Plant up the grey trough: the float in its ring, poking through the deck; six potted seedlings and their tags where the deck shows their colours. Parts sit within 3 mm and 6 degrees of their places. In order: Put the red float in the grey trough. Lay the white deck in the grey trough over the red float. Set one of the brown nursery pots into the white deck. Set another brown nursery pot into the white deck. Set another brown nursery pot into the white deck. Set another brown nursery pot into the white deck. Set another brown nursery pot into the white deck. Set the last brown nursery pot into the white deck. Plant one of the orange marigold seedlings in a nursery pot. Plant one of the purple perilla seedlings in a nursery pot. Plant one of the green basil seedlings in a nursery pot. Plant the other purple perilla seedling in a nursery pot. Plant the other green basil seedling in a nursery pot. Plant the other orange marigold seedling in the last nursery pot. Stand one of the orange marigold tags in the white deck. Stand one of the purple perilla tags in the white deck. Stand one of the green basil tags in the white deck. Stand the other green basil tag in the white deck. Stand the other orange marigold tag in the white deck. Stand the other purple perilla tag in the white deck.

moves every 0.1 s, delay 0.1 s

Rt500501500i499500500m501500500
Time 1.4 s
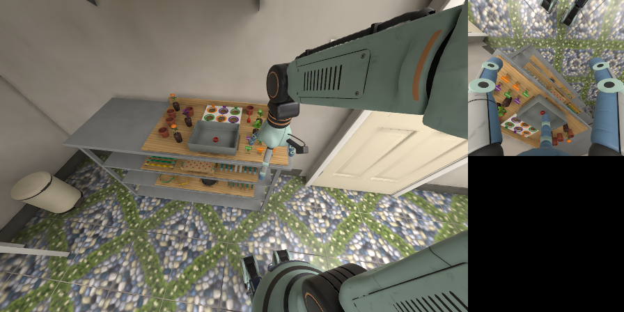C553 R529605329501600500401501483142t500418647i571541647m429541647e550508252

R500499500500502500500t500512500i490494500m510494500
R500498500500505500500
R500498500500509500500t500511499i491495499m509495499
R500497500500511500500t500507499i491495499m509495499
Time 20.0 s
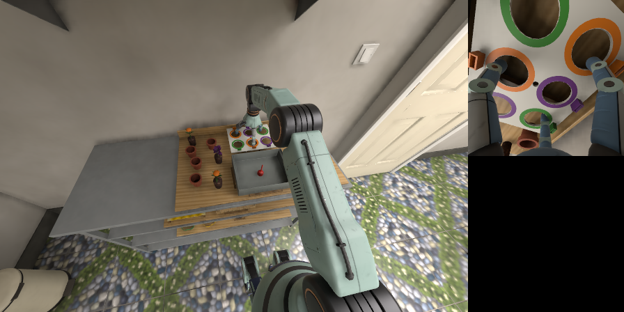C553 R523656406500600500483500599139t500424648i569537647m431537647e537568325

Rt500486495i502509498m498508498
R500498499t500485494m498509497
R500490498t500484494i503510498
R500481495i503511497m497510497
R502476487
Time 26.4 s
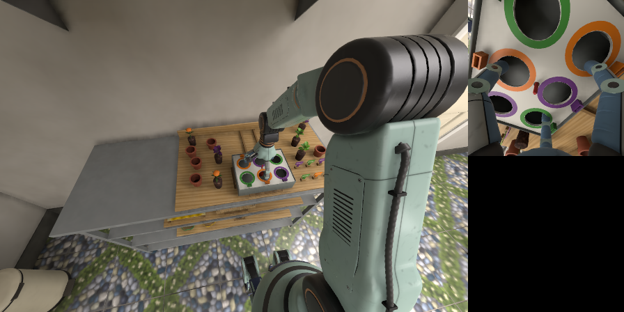C553 R532650352500600499482501598131t500427646i564537647m436537647e543526294

R500485500
R500485500
R500487500
hold
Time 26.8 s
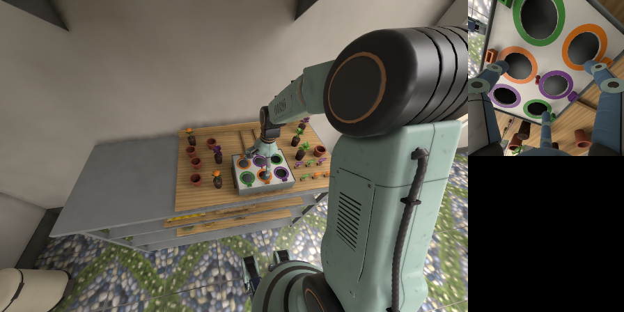C553 R532644352500600499482501598131t500427646i564537647m436537647e543524290

R500498500
hold
hold
R499491500t500508500i493496500m507496500
R496481501t500512500i490494500m510494500
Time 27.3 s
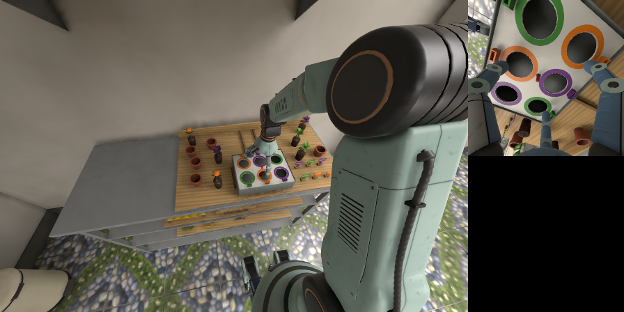C553 R532642352500600499482501598128t500429647i562536647m438536647e544523289

R488474503500501500500i490494500m510494500
R478472507500502500500t500507500i490494500m510494500
R464477510500503500500t500504500i490494500m510494500
R453484514500504500500t500504500i490494500m510494500
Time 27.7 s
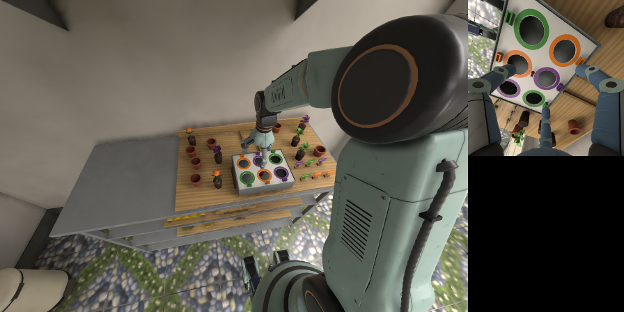C553 R522631355500600499485501599100t500440647i549528647m450528647e541521286

R447492515500504500500t500506500i490494500m510494500
R447498515500504501500t500508500i491495500m509495500
R447500516500505501500t500509500i496498500m504498500
R447501516500505501500t500508500i496498500m504498500
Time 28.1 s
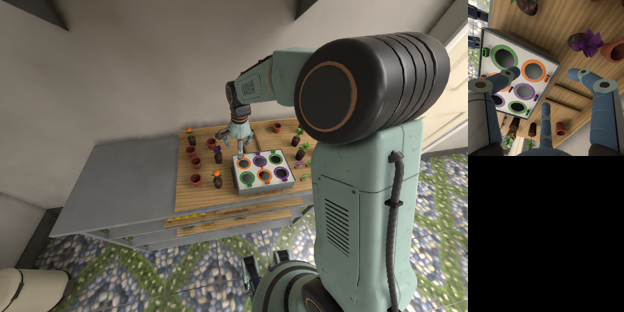C553 R499629362500600499492501600079t500448647i539522647m461523647e532528293

R446501516500505501500t500501500i499500500m501500500
R446501515501505501500t500506499i489494498m511494498
R446502515501504501500t500505500i499499500m501499500
R447502516501504500500
